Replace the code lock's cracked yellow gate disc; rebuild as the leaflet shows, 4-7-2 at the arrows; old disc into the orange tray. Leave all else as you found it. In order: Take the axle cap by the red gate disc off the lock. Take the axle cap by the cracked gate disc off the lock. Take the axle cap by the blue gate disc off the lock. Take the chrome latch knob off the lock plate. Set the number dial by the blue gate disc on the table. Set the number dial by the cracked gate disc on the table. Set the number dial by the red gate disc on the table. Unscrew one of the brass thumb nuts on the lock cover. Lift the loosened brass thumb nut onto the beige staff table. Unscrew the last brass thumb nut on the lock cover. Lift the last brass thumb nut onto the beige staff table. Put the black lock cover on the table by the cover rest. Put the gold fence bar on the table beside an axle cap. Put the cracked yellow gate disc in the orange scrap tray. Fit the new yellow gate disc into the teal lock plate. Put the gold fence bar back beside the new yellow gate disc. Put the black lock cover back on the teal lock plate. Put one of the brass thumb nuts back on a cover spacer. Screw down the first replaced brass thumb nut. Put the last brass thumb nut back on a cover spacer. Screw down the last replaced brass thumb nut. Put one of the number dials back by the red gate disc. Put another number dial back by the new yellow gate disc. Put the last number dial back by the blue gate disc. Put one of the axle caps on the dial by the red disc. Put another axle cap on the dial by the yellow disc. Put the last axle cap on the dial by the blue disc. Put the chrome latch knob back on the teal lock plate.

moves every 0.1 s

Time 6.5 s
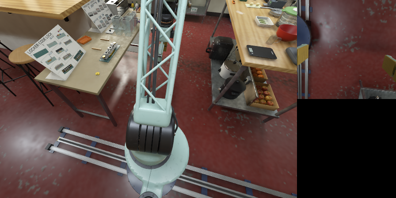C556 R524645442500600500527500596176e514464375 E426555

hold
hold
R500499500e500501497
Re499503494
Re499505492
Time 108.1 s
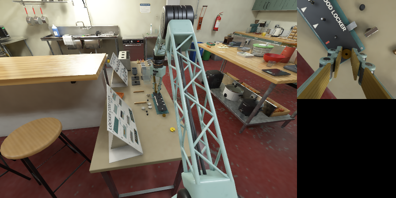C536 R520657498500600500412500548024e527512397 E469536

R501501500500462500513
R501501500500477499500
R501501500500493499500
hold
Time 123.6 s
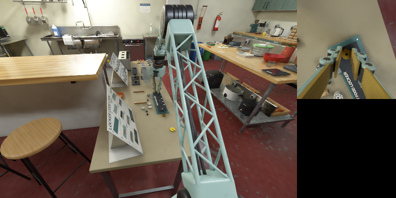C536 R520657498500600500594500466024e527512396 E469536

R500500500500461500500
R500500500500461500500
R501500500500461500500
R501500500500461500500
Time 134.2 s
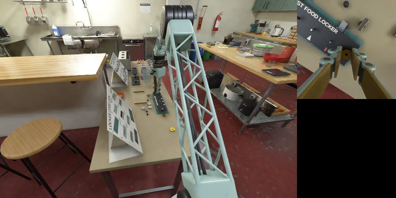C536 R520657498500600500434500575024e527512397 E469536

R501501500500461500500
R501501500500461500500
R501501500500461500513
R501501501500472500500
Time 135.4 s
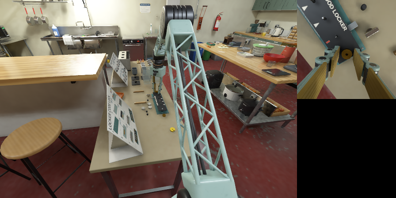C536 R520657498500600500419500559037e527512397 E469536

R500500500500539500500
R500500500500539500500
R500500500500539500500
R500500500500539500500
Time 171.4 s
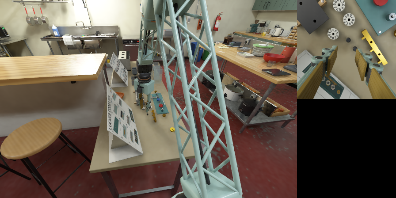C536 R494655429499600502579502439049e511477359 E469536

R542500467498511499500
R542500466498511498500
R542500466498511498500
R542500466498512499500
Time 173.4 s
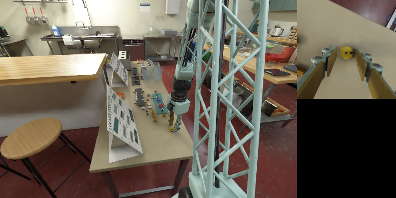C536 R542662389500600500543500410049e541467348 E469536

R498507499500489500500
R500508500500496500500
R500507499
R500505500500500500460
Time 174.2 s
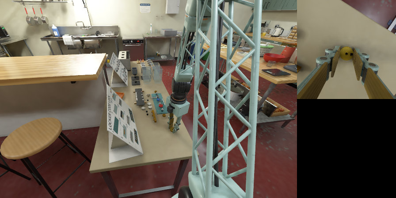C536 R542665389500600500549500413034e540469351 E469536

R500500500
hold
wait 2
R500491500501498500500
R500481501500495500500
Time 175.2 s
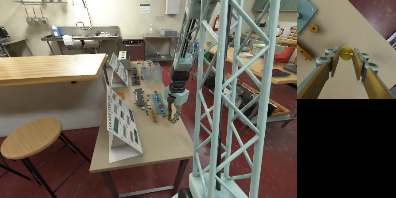C536 R539651399500600500571500430034e539463341 E469536

R488495551499482500500
R488499552501482500500
R487501553502481501500
R488501552502481501500
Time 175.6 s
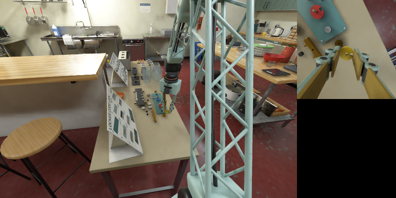C536 R534650421500600498588499452034e536469352 E469536

R488501552502481501500
R488501552503481501500
R488501552503481500500
R488501551502482500500
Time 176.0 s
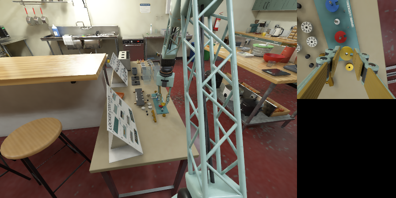C536 R529650444500600498598499480034e533477364 E469536

R488502547502482501500
R490502542502481501500
R493503531503481501500
R495504521503483501500
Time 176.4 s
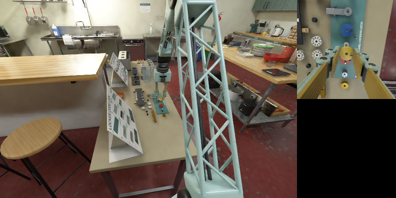C536 R525651460500600498600500508034e531486374 E469536

R497502510502490500500
R499501503502497500500
hold
hold
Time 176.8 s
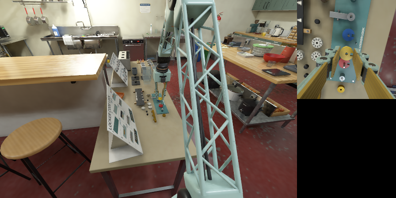C536 R525651462500600501599500514034e530487374 E469536

R500502499499499500500
R500505499
R500507499500499500500
R500509500
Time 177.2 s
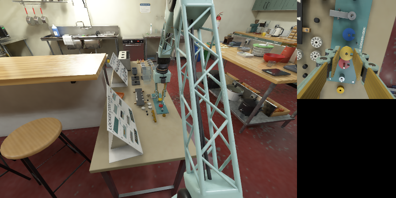C536 R525653462500600500599500515034e530488375 E469536

R500511500
R500514500
R500514500
R500514500
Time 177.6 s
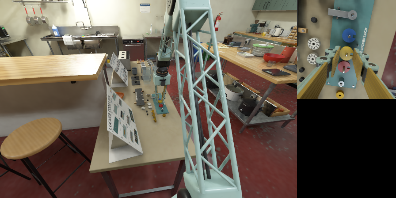C536 R525658462500600500599500515034e530490378 E469536

R500511500
R500506500
R500502500
hold
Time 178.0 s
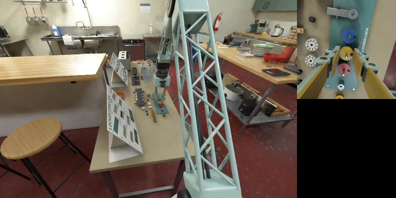C536 R525661462500600500599500515034e530492380 E469536

hold
R500500500500500500514
hold
hold
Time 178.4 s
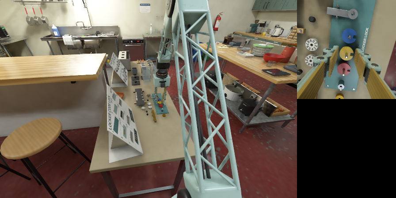C536 R525662462500600500599500515048e530492380 E469536

hold
hold
hold
R500490500500504500500
R500479498500510500540
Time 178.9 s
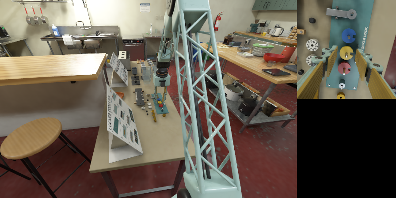C536 R525659461500600500599500511049e530491379 E469536

R497469491500522500540
R494467482499533500540
R489473469499537500540
R486485458499537500540
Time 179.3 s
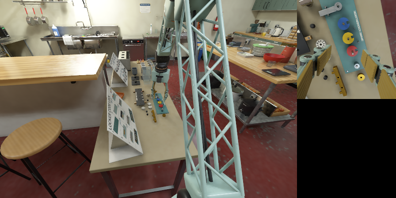C536 R521646451500600501593500463087e529481368 E469536

R484495453499537500540
R484499452499537500540
R485505454498536500528
R485511455498536501500
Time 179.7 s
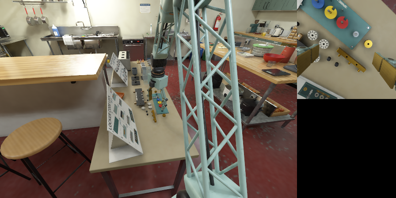C536 R514647431501600502558501418137e525472356 E469536

R488522464498537501500
R492532476498537501500
R496533489498527501500
R499525496498513501500
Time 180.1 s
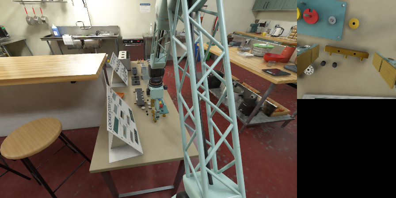C536 R511659422500600501515501401137e521474358 E469536

R500513499499504501500
hold
R501500499
hold
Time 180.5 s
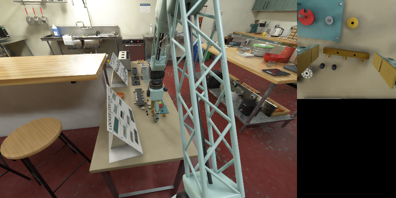C536 R511662422500600500513500401137e521476361 E469536

hold
hold
R499507500
R499513500
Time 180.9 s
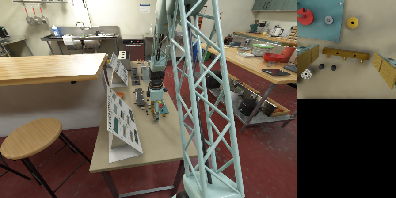C536 R511664422500600500513500401137e521477362 E469536

R499512500
R500506500
R500502500
hold
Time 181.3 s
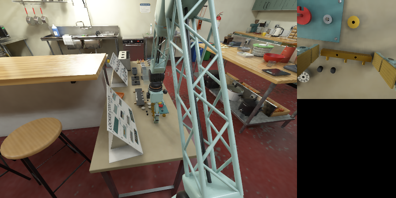C536 R511666422500600500513500401137e521479364 E469536

hold
R500500500500500500460
R500500500500500500460
R500500500500500500460
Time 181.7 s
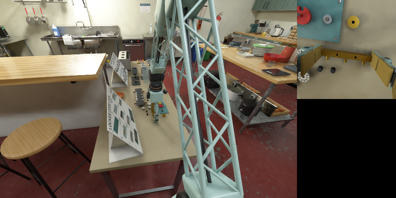C536 R511666422500600500513500401124e521479364 E469536

R500500500500500500460
R500500500500500500490
R500500500500500500490
R500500500500500500490
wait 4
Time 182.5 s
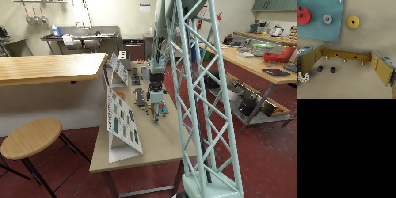C536 R511666422500600500513500401123e521479364 E469536

hold
R500492500
R500481500
R501467501
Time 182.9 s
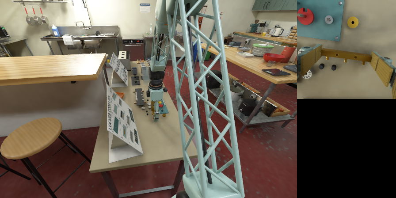C536 R511661422500600501513501401123e521477361 E469536

R502459505
R508460517
R515467530
R521481540
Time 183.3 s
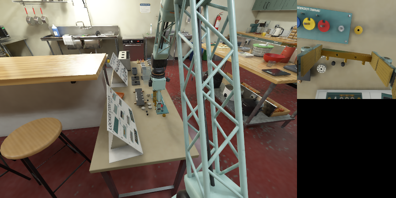C536 R516645431499600500513500401123e525471354 E469536

R523493546
R524500549501500499500
R525501548
R525503548
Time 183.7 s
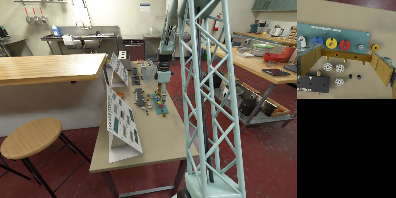C536 R526644452499600498513498401123e531479365 E469536

R523508545
R515521530
R507533513
R501532503
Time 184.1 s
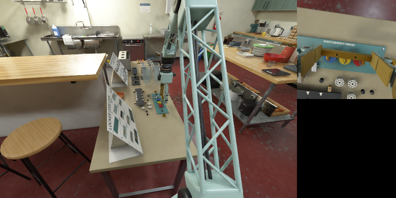C536 R532655463500600499513499401123e535489377 E469536

R499521500
R499509499
hold
R500500499
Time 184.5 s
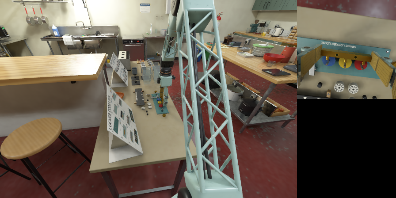C536 R532659463500600500513500401123e534491379 E469536

R500500500
hold
hold
R500501500500499500500
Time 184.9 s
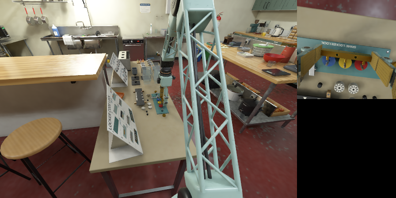C536 R532659463500600500514500401123e534491379 E469536

R500503500
R500506500
R500507500
R500508500
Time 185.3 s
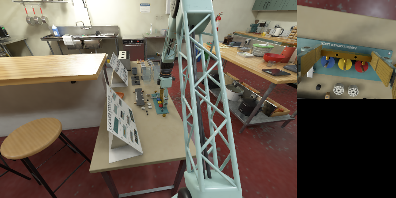C536 R532662463500600500514500401123e534492380 E469536

R500507500
R500506500
R500504500
R500502500
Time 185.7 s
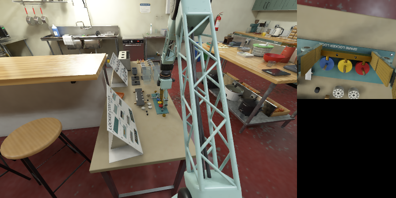C536 R532665463500600500514500401123e534494382 E469536

hold
hold
R500500500500500500513
hold
hold
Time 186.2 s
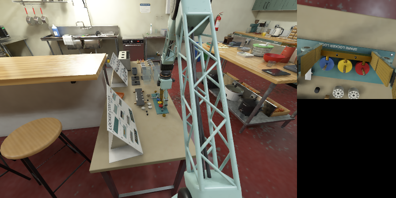C536 R532665463500600500514500401123e534494382 E469536

hold
hold
hold
R500491500
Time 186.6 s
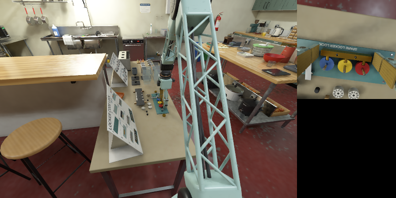C536 R532664462500600500514500401137e534494382 E469536

R500479500
R500466500
R497460502500497500460
R483467508499485500460
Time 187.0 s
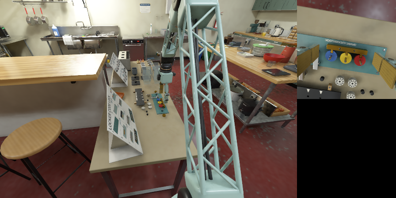C536 R530649463500600501519501402137e534487375 E469536

R467481516499473500460
R456494521499467499500
R453499523500464500500
R452501524501463501500
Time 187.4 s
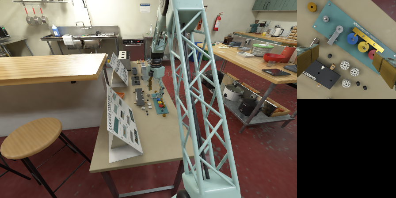C536 R514646471501600499560499420137e524490378 E469536

R452502523501464501500
R452501523501464502460
R452502523501464502470
R453504524501464502500
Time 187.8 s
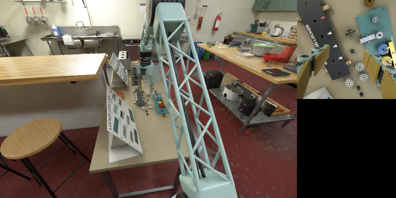C536 R494646481501600499593499464088e513499384 E469536

R454508522501465501500
R465520517501469501500
R478529511502475502500
R491529506502486502500
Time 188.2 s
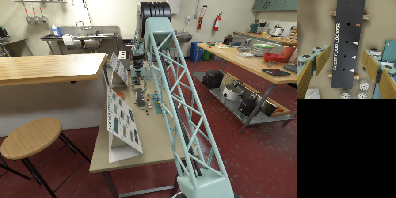C536 R478655489501600499599499513084e503510391 E469536

R498521501
R501511500
hold
hold
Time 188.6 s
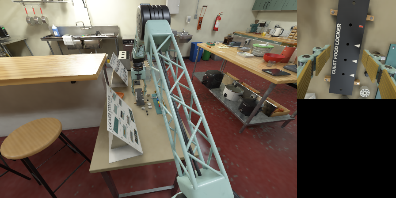C536 R478659489500600500599500514084e503512393 E469536

hold
R500506500
R500511500
R500511500
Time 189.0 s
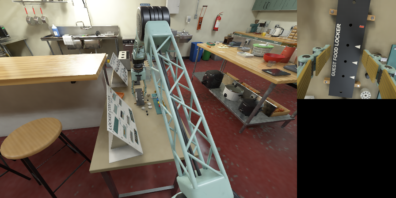C536 R478662489500600500599500514084e503513393 E469536

R500506500
hold
hold
R501500499500500500460
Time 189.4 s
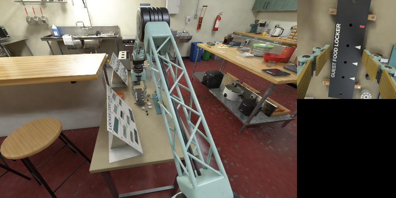C536 R478663489500600500599500514084e503514394 E469536

R500500500500500500460
R500500500500500500460
R500500500500500500460
R500500500500500500490
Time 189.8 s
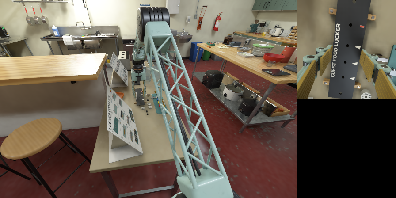C536 R478663489500600500599500514071e503514394 E469536

R500501500500500500490
R500501500500500500490
hold
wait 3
R500492500
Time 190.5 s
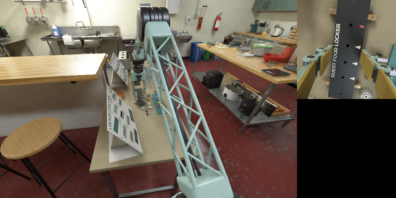C536 R478663489500600500599500514071e503514394 E469536

R502483499
R509474495
R519473491
R532479485
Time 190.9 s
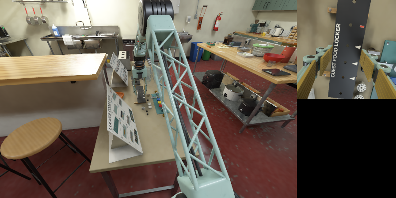C536 R482654487500600501599500514071e506507389 E469536

R541489481
R546496479
R546498478
R546500479
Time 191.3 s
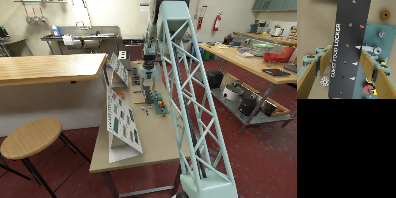C536 R501651478499600501599501514071e517497383 E469536

R545500479
R541499481
R536500483
R527502488
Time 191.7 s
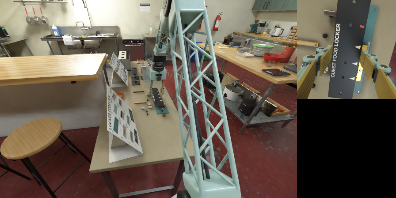C536 R519651469499600501599501514071e528491378 E469536

R518502492
R509502496
hold
hold
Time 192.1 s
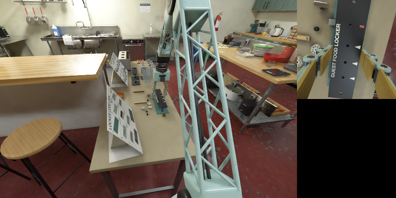C536 R524652467499600500599501514071e530490378 E469536

hold
R500502501
R500504501
R500506501
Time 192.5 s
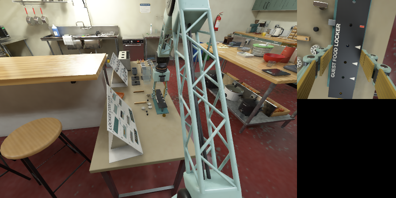C536 R524653467500600500599500514071e530491379 E469536

R500507500
R500509500
R500509500
R500508500
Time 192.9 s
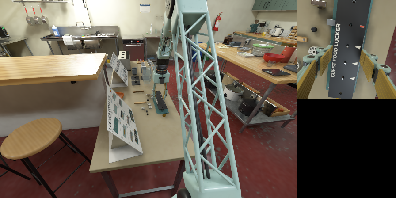C536 R524657468500600500599500514071e530493381 E469536

R500508500
R499507500
R500506500
hold
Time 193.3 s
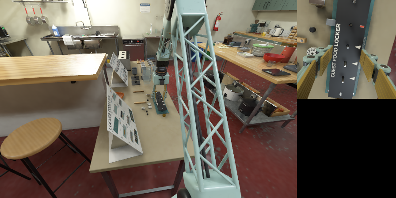C536 R524660468500600500599500514071e529494382 E469536

hold
hold
hold
R499501500500500500513
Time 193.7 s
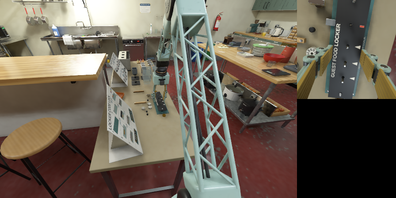C536 R524660468500600500599500514071e530494382 E469536

hold
hold
hold
hold
hold
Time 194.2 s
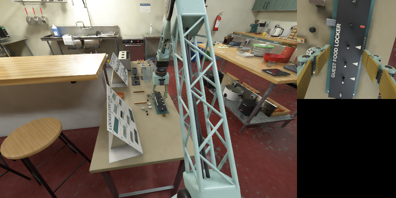C536 R524660468500600500599500514084e529494382 E469536

R500489500
R500479503500500500460
R498478517500500500460
R496486534500500500460
